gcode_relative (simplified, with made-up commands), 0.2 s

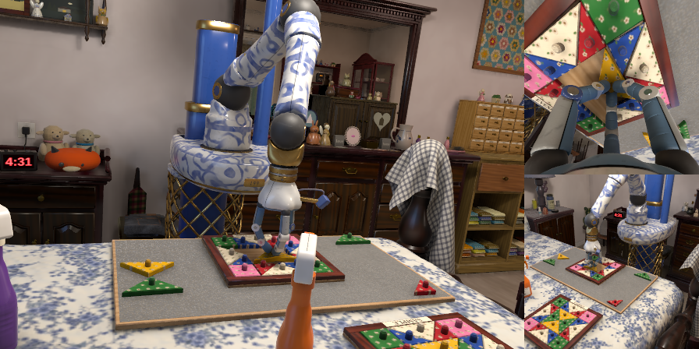R 519 -13 51, 1 -1 -100, 47 -89 1, 6, tips 0 -11 146, 9 5 146, -10 6 146. Base. Camera 1343 -388 388, -91 36 -20, 35 93 10

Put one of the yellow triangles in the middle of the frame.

G91 G1 X0.7 Y-0.1 Z-4.8 A0.0 B0.0 C-0.2 S0.0
